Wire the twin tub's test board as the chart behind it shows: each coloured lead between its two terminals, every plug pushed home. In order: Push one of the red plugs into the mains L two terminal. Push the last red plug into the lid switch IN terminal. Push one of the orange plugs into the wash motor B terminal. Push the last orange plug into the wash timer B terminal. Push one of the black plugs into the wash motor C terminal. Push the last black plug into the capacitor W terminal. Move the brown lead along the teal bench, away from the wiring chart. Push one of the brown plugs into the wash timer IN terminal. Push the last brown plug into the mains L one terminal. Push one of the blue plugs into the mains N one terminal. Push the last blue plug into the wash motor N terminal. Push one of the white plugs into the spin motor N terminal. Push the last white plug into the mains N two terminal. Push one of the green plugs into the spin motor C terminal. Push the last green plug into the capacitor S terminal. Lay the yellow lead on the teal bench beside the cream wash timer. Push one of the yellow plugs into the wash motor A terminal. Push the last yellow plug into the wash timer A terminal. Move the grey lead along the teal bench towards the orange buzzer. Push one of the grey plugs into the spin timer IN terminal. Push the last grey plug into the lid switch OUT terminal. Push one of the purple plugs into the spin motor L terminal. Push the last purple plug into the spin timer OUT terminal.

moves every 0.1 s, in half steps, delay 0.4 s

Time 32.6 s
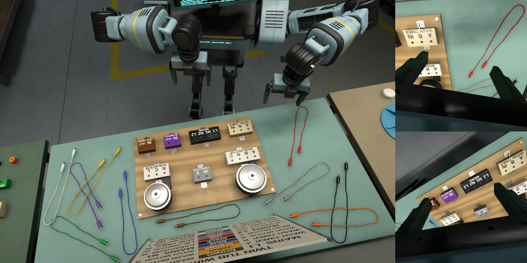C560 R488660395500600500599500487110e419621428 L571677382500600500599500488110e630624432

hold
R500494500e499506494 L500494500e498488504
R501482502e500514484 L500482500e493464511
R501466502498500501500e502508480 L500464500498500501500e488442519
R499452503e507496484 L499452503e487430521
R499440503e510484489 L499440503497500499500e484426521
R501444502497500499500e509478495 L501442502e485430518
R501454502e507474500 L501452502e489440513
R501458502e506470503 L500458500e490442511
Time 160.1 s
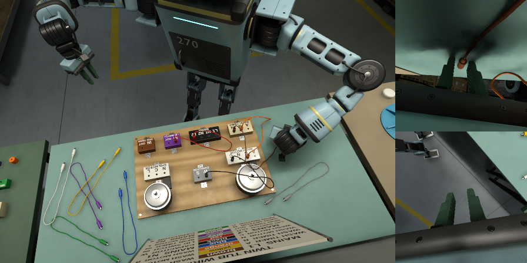C560 R389670413513599494459500409022e363626490 L587727379528574561409501542023e623640378

hold
hold
hold
L497480499
L492452498499496498500
L486422496493480483500
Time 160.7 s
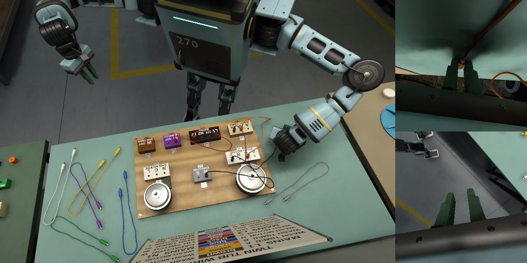C560 R388670413514599494459500409022e363626490 L587727379529574561409501542012e623640378

L485408497488464468500
L483406498483456459500
L482412497483452454500
L479422496482452453500
L475428494480452454500
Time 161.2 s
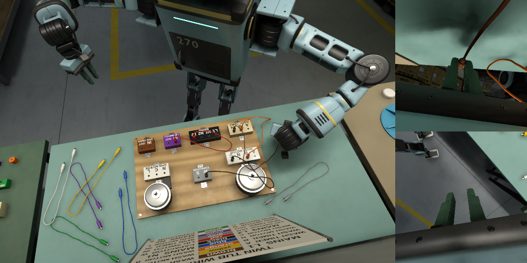C560 R389670413513599494459500409022e363626490 L585716378528574561406509532012e625638381

L465438492479450452500e478478474
L456450491480452454500
L447464489478452455500
L442476488478452455500
L437486488478452455500
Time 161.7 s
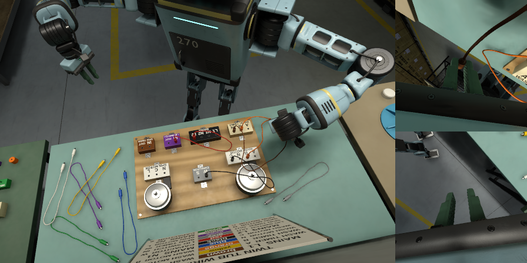C560 R389670413513599494459500409022e363626490 L579694377532573560414549486012e626635382

L437494488477452456500
L437500488476452454500e439480455
L437502488476454454500e433478456
L436502486474454455500e430480460
L435502487475454457500e430482464
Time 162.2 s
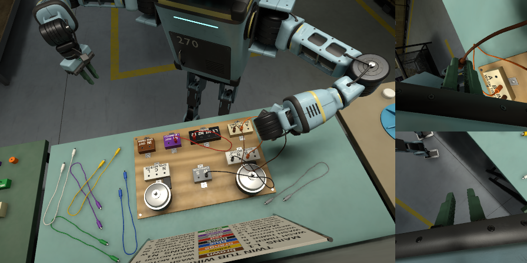C560 R389670413513599494459500409022e363626490 L564687374536571561457570444012e615630370

L435502487474454455500
L432502486472454456500
L429504486472454456500
L429510486472456456500
L426520485472456456500e408490482
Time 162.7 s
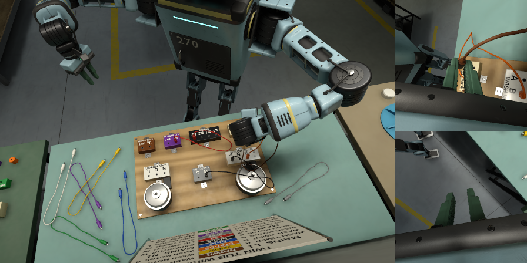C560 R389670413513599494459500409022e363626490 L547687370539569561515560422012e597625359

L427530487473458458500e407496487
L432538486473462462500
L443544489478468471500
L457542493487480482500
L471534494495492491500
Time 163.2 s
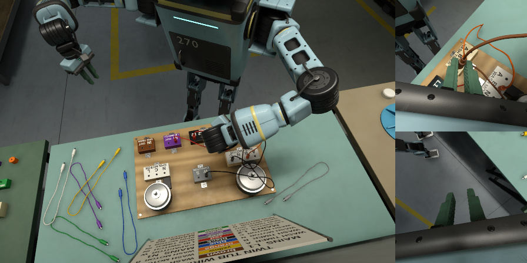C560 R389670413513599494459500409022e363626490 L527690366543567560565523428012e574621352

L485520497
hold
L500500500498500501500
hold
hold
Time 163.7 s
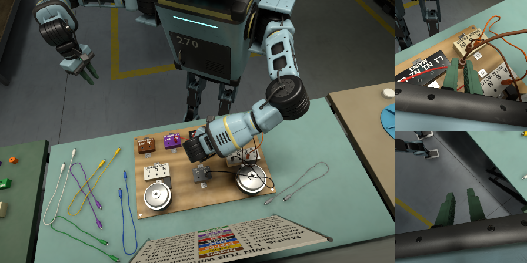C560 R389670413513599494459500409022e363626490 L515700364544566560581500441012e556626351

L490504519
L478512538
L478528541502500499500e475512501
L485540530
L492542514
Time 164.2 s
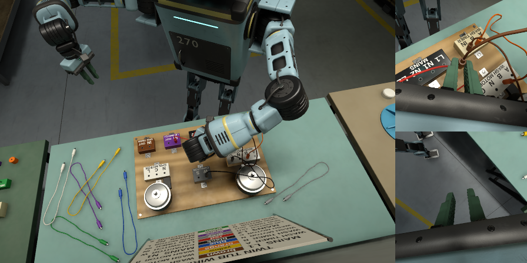C560 R389670413513599494459500409022e363626490 L515700364544567560581499441012e555627351

L498536504
L500528500
L500524500e500522500
L498520501e504526500
L500520500e504526500
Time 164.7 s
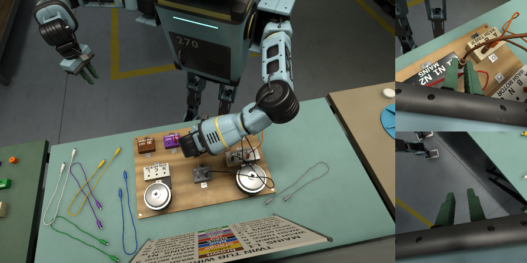C560 R389670413513599494459500409022e363626490 L510709372544566560581499441012e550631351

L502514499
hold
hold
hold
L502512499
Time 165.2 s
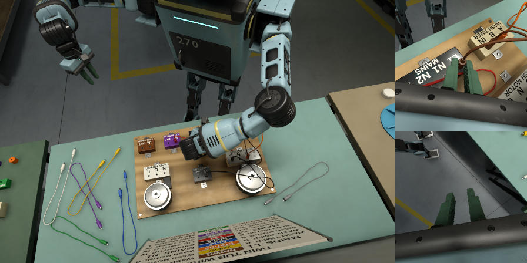C560 R389670413513599494459500409022e363626490 L510714372545566561581500441012e550637351

L500518500
L500522500
L500520500
hold
L502518499
hold
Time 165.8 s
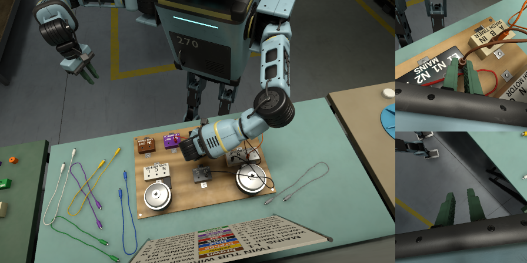C560 R389670413513599494459500409022e363626490 L510715372545565561581500441012e549638351

hold
L501510497
L499502498496500505510
L499500498497500502507
L500498500498500501500
L500498500
L498496497
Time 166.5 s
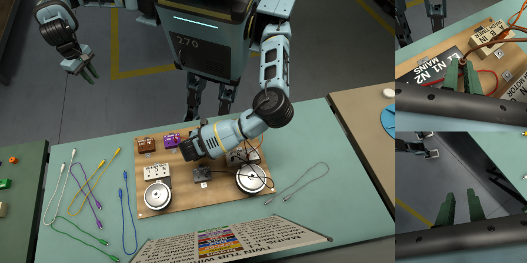C560 R389671413513599494459500409022e363626490 L510715372545565561581500441012e549639351

L488480484
L476458467
L473430453
L480410447498500501504e492450502
L511400455488496507500e534426499
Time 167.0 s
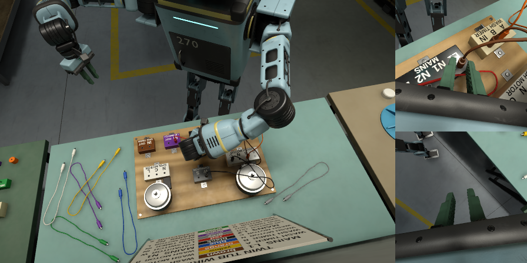C560 R389670413513599494459500409022e363626490 L510715371545566560581500441019e550638351

L543402463475492512500e588410500
L575414461461488520500e635410509
L590430457453486527500e658424526
L596440454451484531500e670444545
L596452454454484529500
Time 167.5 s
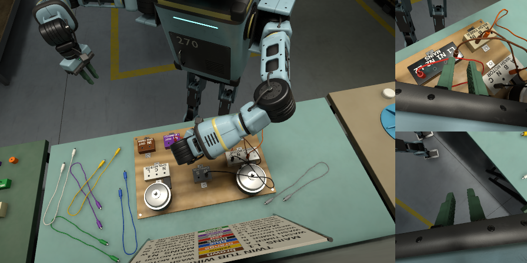C560 R388670413513599494459500409022e363626490 L506696360542569558581499442023e550627351

L586460457461486525500
L575464461472490519500
L557472471483494510500
L542480480
L522490490
